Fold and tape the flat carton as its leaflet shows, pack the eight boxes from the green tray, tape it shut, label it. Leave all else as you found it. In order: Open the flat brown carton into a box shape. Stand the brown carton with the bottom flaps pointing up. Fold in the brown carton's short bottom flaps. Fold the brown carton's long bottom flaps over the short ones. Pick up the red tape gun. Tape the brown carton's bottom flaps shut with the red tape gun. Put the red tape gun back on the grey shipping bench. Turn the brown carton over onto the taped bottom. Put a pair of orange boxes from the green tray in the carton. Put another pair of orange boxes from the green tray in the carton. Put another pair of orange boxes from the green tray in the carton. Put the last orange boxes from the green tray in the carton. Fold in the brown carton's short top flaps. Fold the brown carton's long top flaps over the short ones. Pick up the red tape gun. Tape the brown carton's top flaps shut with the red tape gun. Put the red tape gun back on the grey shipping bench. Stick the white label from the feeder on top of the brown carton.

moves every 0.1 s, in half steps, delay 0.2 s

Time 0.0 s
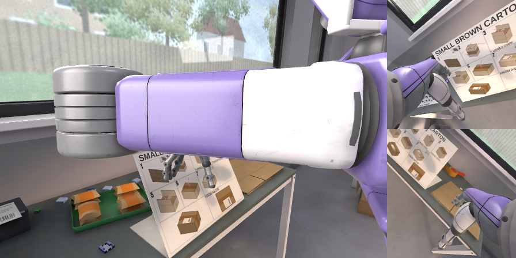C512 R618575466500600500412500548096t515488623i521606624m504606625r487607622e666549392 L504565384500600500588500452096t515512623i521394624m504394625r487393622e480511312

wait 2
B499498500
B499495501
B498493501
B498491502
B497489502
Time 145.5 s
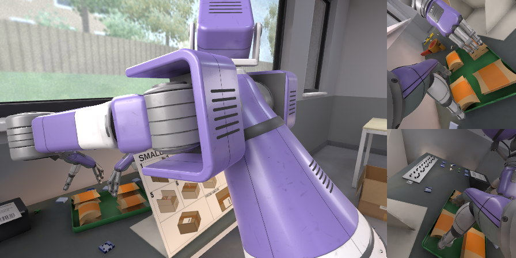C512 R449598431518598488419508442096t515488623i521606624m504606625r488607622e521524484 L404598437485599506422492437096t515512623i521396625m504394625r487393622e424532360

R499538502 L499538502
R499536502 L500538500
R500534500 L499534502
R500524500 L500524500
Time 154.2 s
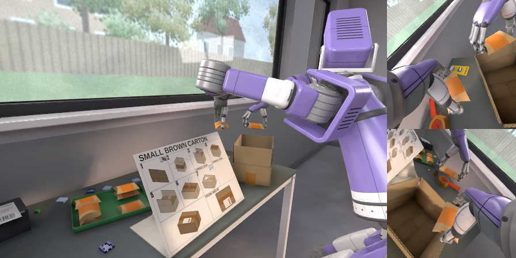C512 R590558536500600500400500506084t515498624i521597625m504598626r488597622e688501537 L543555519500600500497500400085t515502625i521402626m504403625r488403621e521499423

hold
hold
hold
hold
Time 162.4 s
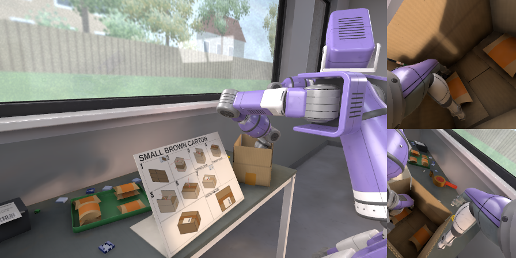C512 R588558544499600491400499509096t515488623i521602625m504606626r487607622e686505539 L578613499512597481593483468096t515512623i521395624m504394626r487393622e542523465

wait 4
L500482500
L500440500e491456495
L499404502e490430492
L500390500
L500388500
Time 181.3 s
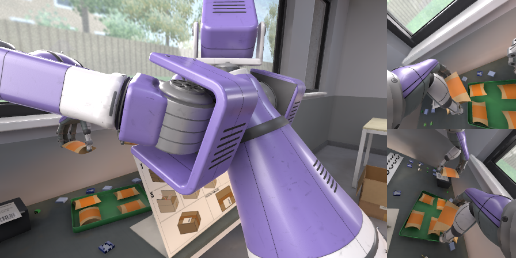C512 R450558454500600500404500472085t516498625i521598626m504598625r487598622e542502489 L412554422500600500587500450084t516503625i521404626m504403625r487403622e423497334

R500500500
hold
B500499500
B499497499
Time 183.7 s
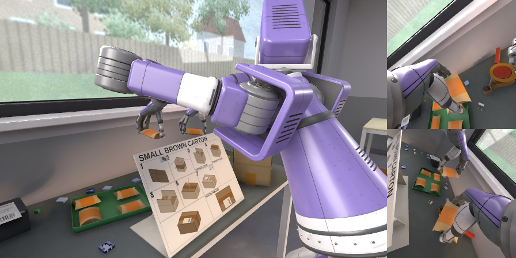C512 R511558498500600500401500488085t516498625i521599626m504598625r487598621e608502518 L468555472500600499577500436084t516503625i521404626m504403625r487403622e466497384

B488459482
B489460482
B489460482
B489461483
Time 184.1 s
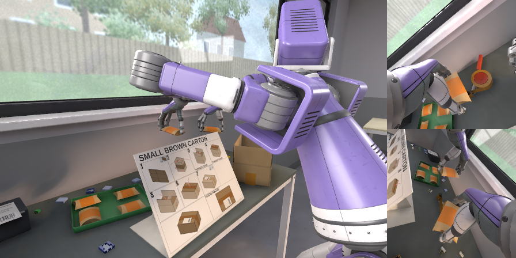C512 R533558510500600500400500494085t516498625i521599626m504598625r487598621e630502525 L489554487500600500573500432084t516503625i521404626m504403625r487403622e481497399

B489462483
B489464484
B490466485
B491467485
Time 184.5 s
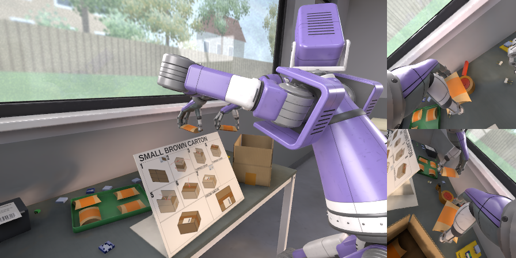C512 R554558520500600500400500498085t516498625i521599626m504598625r487598621e651502530 L508554499500600499570500429084t516503625i521404626m504403625r487403622e496497411

B491469486
B492471487
B492473488
B493476489
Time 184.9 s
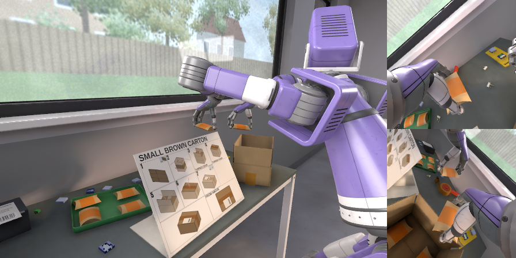C512 R571558528500600500400500503085t516498625i521599626m504598625r487598621e669502534 L525554509500600499567500426084t516503625i521404626m504403625r487403622e509497422

B494478490
B495481492
B496484493
B496487494
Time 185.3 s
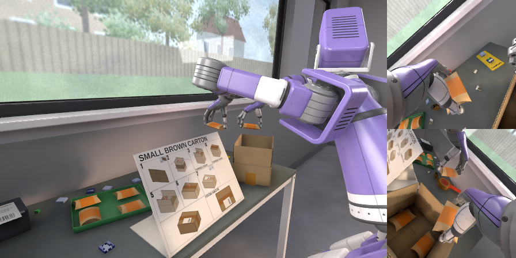C512 R584558533500600500400500506085t516498625i521599626m504598625r487598621e682502536 L537554515500600500565500424084t516503625i521404626m504403625r487403622e519497429

B497490495
B498493497
Lt501489501i500505500r500502500 B499496498
hold
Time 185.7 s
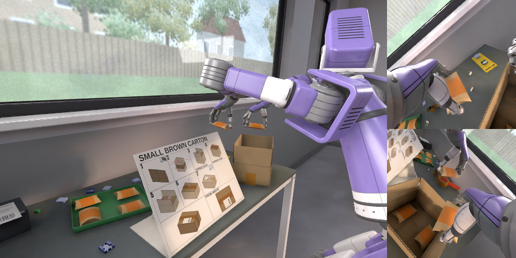C512 R590558535500600500400500507085t516498625i521599626m504598625r487598621e688502537 L543554518500600500564500423084t516503625i521404626m504403625r487403622e523497432

hold
hold
hold
hold
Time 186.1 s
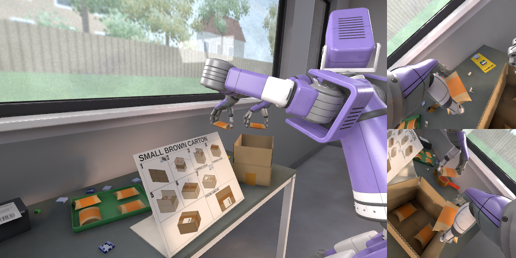C512 R590558535500600500400500507085t516498625i521599626m504598625r487598621e689502537 L543554518500600500563500423084t517503625i521403625m504403625r487403621e524497432

R489506477500510504500
R480514450498522510500
R470524427500530513500
R465532417499534515500 Lt499489501i500506501r500503501
R473548435497528508500
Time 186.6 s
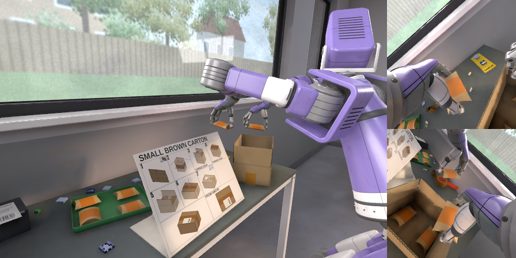C512 R588560528496600500402496518085t516498625i521599626m504598625r487598621e686503537 L543554518500600500563500423084t517503625i521403625m504403625r487403621e524497432

R483570460494518500500
R494588483493508489500e460544504 Lt498489501m501503500r500501500
R500598494493502485500e463540501
R503600499494500483500e466540500
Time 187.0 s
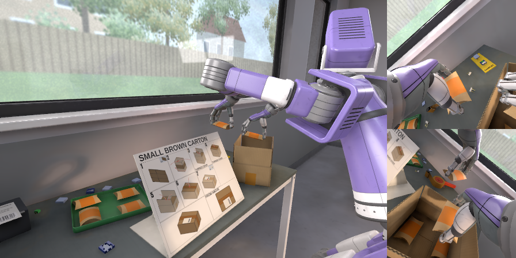C512 R582572516493600499406494534085t516498625i521599626m504598625r487598621e676511538 L543554518500600500564500423084t517503625i521404625m504403625r487403622e524497432

R502600501494500483500e462540499
R502598501494500483500
R503596499495500483500
R503586499497500486500
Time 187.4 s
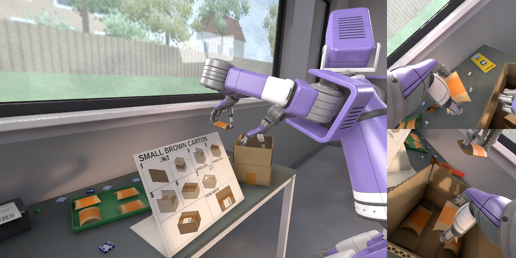C512 R583593516506600494406508534085t516498625i521599626m504598625r487598621e668519538 L543555518500600500563500423084t515503625i521404625m504403625r487402622e524497432

R500570500497500490500
R502554501e483524494
R503542499e491520495
R500520500
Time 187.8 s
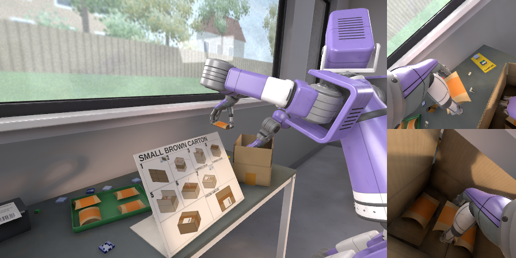C512 R584610516515598491407517534085t516498625i521599626m504598625r487598621e663527537 L543554518500600500563500423084t515503625i521404625m504403625r487402622e524497432

R500508500
Lt501489501m499504500
hold
Rt499508501i500498501m501498501
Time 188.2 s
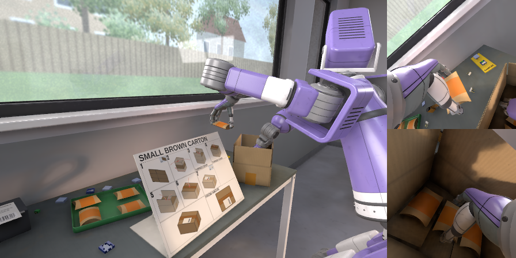C512 R584614516515598491407517534085t516498625i521599626m504598625r487598621e663529536 L543554518500600500563500423084t515503625i521404625m504403625r487402622e524497432

Rt500503500i500499500m500499500r500499500
Rt500499500i500499500m500501500r500501500
Rt500499500i499500500m500502500r500502500
Rt500500501i500502500m500503500r500503500
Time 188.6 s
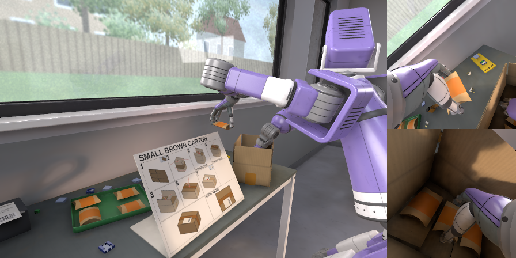C512 R584614516515598491407517534087t516496624i521600626m504597626r487597621e663529536 L543554518500600500563500423084t516503624i521404625m503403625r487403622e524497432

Rt500501501i500504499m500504500r500503500
Rt500496499i501505498m500508499r500507500
Rt500494498i501506498m500510499 Lt499489501m500503500r501502500
Rm500509499r500505500
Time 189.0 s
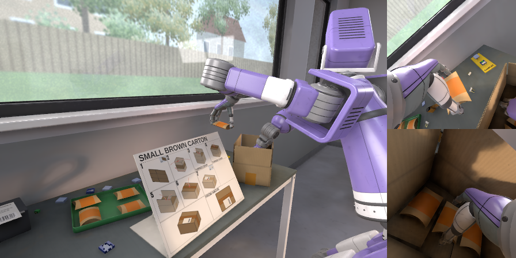C512 R584614516515599491407517534091t515494625i521601626m504600625r487601621e663529536 L543554518500600500563500423084t516503624i521404625m503403625r487403622e524497432

Rm500506500
Ri500503499m500504500
hold
Rm500501500
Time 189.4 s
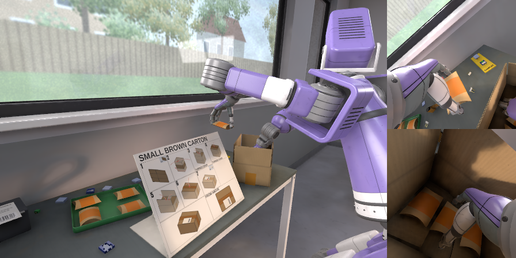C512 R584614516515599491407517534096t515488623i521604625m504608625r487607621e663529536 L543554518500600500563500423084t516503624i521404625m504403625r488403622e524497432

hold
hold
Rm500500501
Rm500499501
hold
Rm500498500
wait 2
Rm500498500
Rm500497500
hold
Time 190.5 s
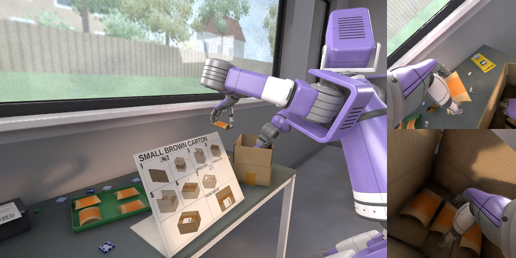C512 R584614516514599491407517534096t515488623i521606624m504608625r487607621e663529536 L543554518500600500563500423084t516503624i521404625m504403625r488403622e524497432

hold
Rm500498501
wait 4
Lt498489501m501503500r500502500
hold
hold
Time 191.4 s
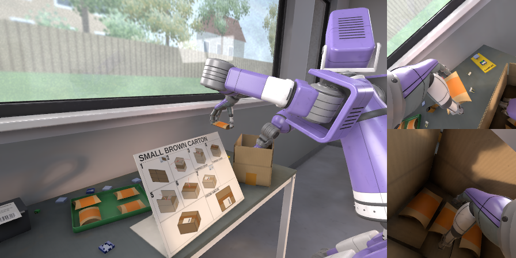C512 R584614516514599491407517534096t515488623i521606624m504606625r487607621e663529536 L543554518500600500563500423084t516503624i521404625m504403625r488403622e524497432

hold
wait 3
Lt500489501r499503501
Rm500498501
hold
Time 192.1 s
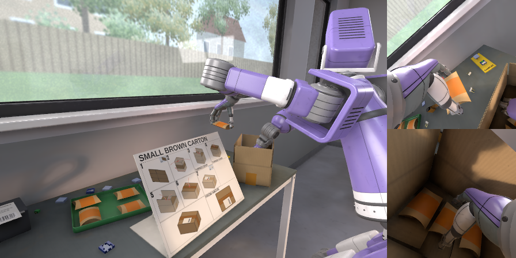C512 R584614516514599491407517534096t515488623i521606624m504607625r487607621e663529536 L543554518500600500563500423084t515503624i521404625m504403625r487403621e524497432

hold
hold
Lt501489501m500503500r500502500
Rm500498500
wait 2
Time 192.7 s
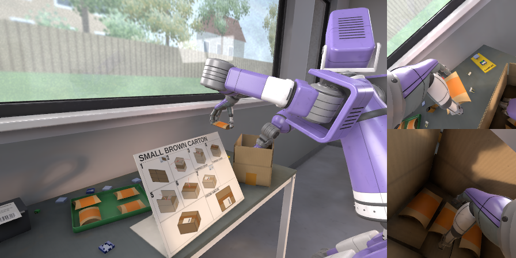C512 R584614516514599491407516534096t515488623i521606624m504606626r487607621e663529536 L543554518500600500563500423084t516503624i521404625m504403625r487403622e524497432

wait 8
R500494500
R500456500
R499412502m500501500
R498388499e516428508
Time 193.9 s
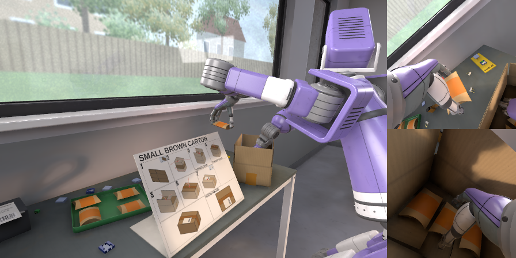C512 R584613516515598491407517534096t515488623i521606624m504605626r487607621e664527537 L543554518500600500563500423084t516503624i521404625m504403625r487403622e524497432

R500390500e511424504
R498390499 Lt499489501m499503500r501502500
R500390500
R500386500
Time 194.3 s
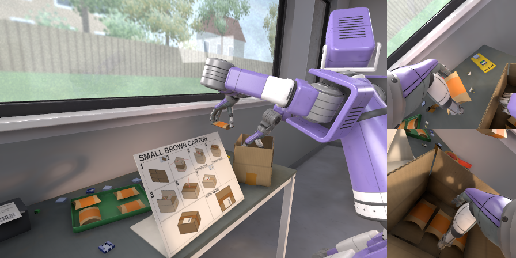C512 R584591516515599491407517534096t515488623i521606624m504606626r487607621e667512538 L543555518500600500563500423084t516503624i521404625m504403625r487403622e524497432

R502394507498498499500e517440494
R507420533499492504500
R512446564499488508500 L508502501500496500500
R520468591498484512500 L549514499501482503500
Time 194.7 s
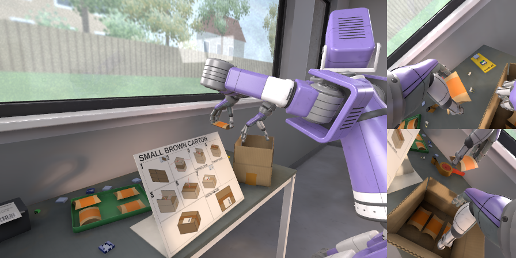C512 R584568517514599491407517533096t515488623i521606624m504606626r487607621e672501537 L543554518500600500563500423084t516503624i521404625m503403625r487403621e524496432

R523476605499480515500 L592520500505466508500
R525484610499480515500 L617526501507456509500
R525486605499480515500 L618526499507456509500e572500616
R520488591500482513500e523522500 L616530498505456508500e588504618
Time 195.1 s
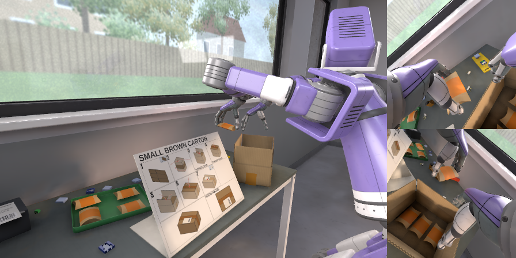C512 R588561536507599491402508520096t515488623i521606624m504606626r487607621e684505538 L556557518496600502576504435084t516503624i521404625m503403625r487403621e530496446

R517490570501486509500 L610534498504458506500e596518610
R507490539502492505500 L579550499501470498500e568534576
L550578497497482490500e538554546
R498502499 L520596497494492483500e506562517
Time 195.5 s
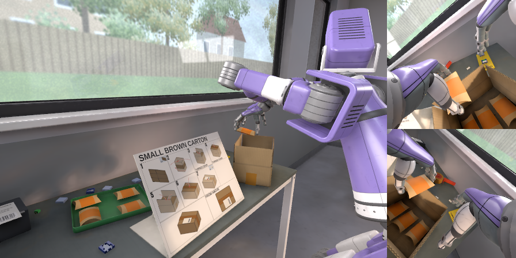C512 R592558553500600491400500509096t515488623i521606624m504606626r487607621e687508538 L579564518491599504591510460084t516503624i521404625m503403625r487403621e547500467

L509606499492498480500e490564503
L502606501493500478500e487564495
L503610499492500480500e486570493
L501594498495500483500e492560493
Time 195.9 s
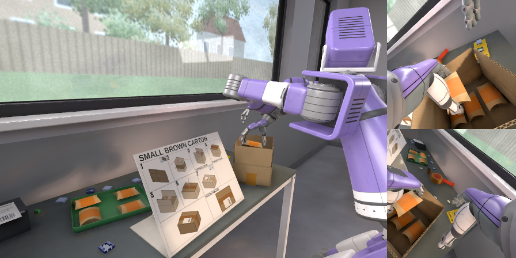C512 R592558554499600491400500509096t515488623i521606624m504606626r487607621e687509538 L584584517502600499594498465084t516503624i521404625m503403625r487403621e547513470

R500500500 L503582499497500486500e498550495
L501562498
L500546500
L500524500500500500500
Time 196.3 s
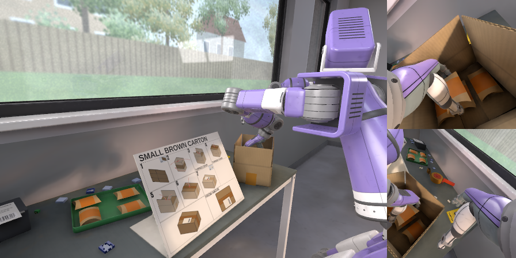C512 R592558554499600491400500509096t515488623i521606624m504606626r487607621e687509538 L585604517514599495593485466084t516503624i521404625m503403625r487403621e547524469

hold
hold
hold
hold
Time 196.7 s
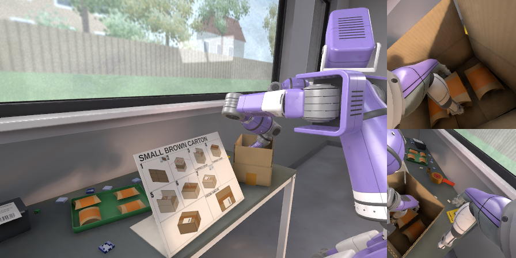C512 R592558554500600491400500509096t515488623i521606624m504606626r487607621e687509538 L585608517514599495593485466084t516503624i521404625m503403625r487403621e547526469

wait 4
Lt499493501i500504501m501502500
Lt500498500i500501500m500501500r500501500
Lt500501500i500499500m500499500r500499500
Lt500501500i500498500m499498500r500498500
Lt500501500i500498500m500497500r500497500
Lt500502500i500498500m500497500r500497500
Lt500506499i500495500m500494500r500494500
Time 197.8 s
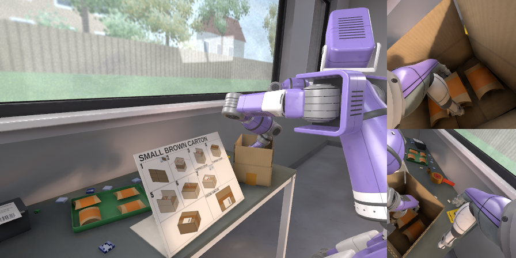C512 R592558554500600491400500509096t515488623i521606624m504606626r487607621e687509538 L585608517514599495593485466088t516505624i521401625m503402625r487401621e547526469

Lt500507499i500494499m500493500r500494500
Li500495499r500495500
hold
hold
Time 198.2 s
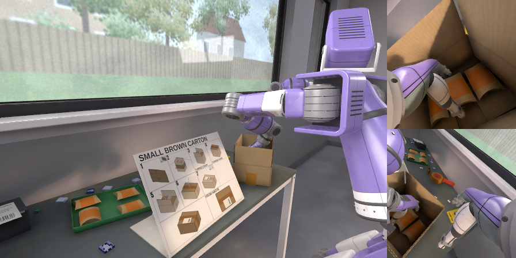C512 R592558554500600491400500509096t515488623i521606624m504606626r487607621e687509538 L585608517514599495593485466096t516512623i521396625m503395625r487395622e547526469

Lm501500500
hold
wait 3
L500484500
L500440500
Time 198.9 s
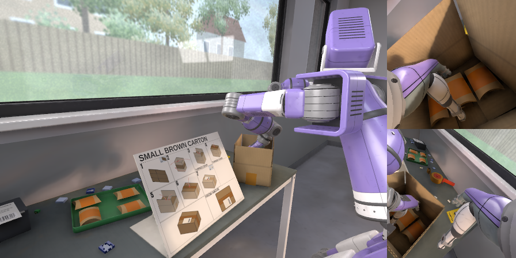C512 R592558554500600491400500509096t515488623i521606624m504606626r487607621e687509538 L585608517514599495593485466096t516513623i521394624m504393625r487393622e547526469

L499398502e485436494
L500380500e488424493
L500376500e491424490
L500378500
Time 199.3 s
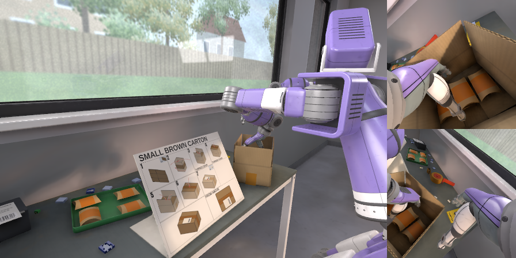C512 R592558554500600491400500509096t515488623i521606624m504606626r487607621e687509538 L585590517514599495593485466096t516513623i521394624m504393625r487393622e545516468

R499502497 L494384500500504500500
R500502489502500501500 L479410499502518501500
R497500480 L460436500503536503500
R496498471504498500500 L441462499503552503500t499500500e448478434
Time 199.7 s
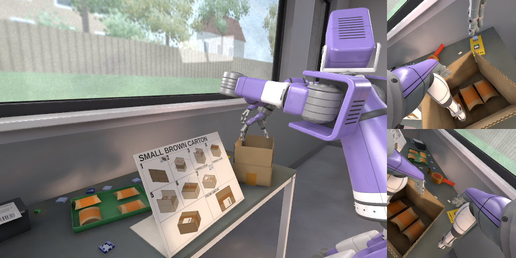C512 R592558553499600492400500509096t515488623i521606624m504606626r487607621e688509538 L583567517513599496591486461096t516513623i521394624m504393625r487393622e541503463

R496498464 L427476501505562504500e441486418
R497498463504498500500 L422482499507566505500
R497500463504498500500 L424484497507566505500
R497500463504498500500 L423480499509566505500
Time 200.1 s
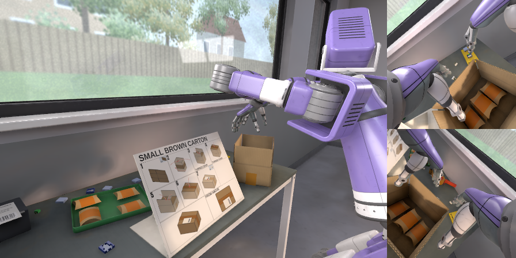C512 R591558546500600495400500508096t515488623i521606624m504606626r487607621e689507537 L569561517508599494568490427096t515513623i521394624m504393625r487393622e530500447

R497502463504498500500 L425482500509564505500
R497500463504498500500e500498500 L424484497507564505500e472512419
R496498464504496500500e498490499 L426484498507562505500e481508431
R498500470 L439486499507554505500
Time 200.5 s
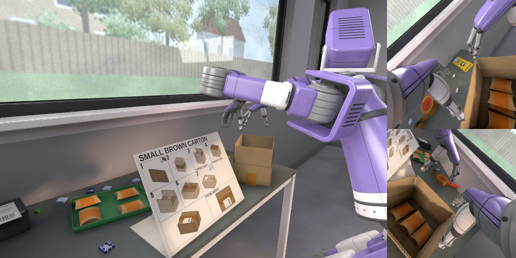C512 R590558538500600498400500506096t515488623i521606624m504606626r487607621e689506537 L553557517503600497527496404096t515513623i521394624m504393625r487393622e521503428

R498500478 L455488500505540504500
R500502489500500500500 L477496500501522503500
hold
hold
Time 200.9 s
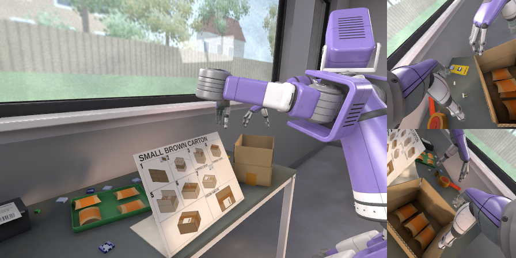C512 R590558534500600500400500505096t515488623i521606624m504606626r487607621e688505537 L543554517500600500498500400096t515513623i521394624m504393625r487393622e519505421

hold
R500500500 L500500500
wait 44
Re500490500
Re496468494 Le500498500
Re493450491
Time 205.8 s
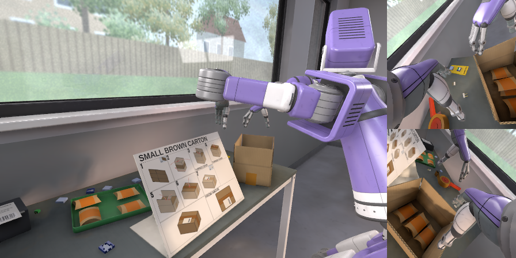C512 R590558534500600500400500505096t515488623i521606624m504606626r487607621e689504537 L543554517500600500497500400096t515513623i521394624m504393625r487393622e520505421

Re489452490
Re490448488
Re484448486
Re487450484
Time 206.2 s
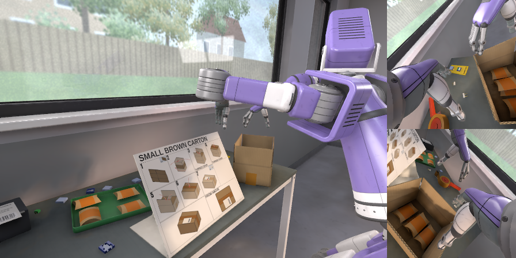C512 R590558534500600500400500505096t515488623i521606624m504606626r487607621e687494535 L543554517500600500497500400096t515513623i521394624m504393625r487393622e520505421

hold
hold
hold
hold
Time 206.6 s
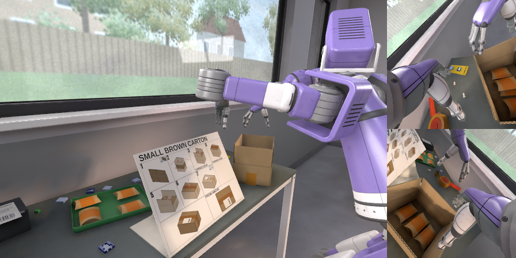C512 R590558534500600500400500505096t515488623i521606624m504606626r487607621e685488533 L543554517500600500497500400096t515513623i521394624m504393625r487393622e520505421

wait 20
Le501488496
Le504474500
Le508460501
Le511454504
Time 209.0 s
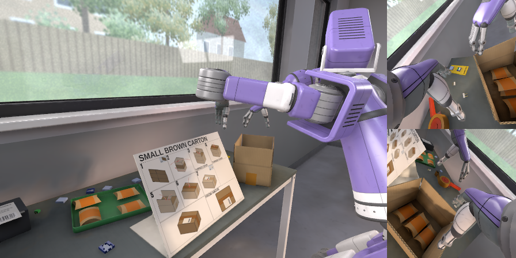C512 R590558534500600500400500505096t515488623i521606624m504606626r487607621e685488533 L543554517500600500497500400096t515513623i521394624m504393625r487393622e520502421

L500500500e512454502
Le515452506
Le516454504
hold
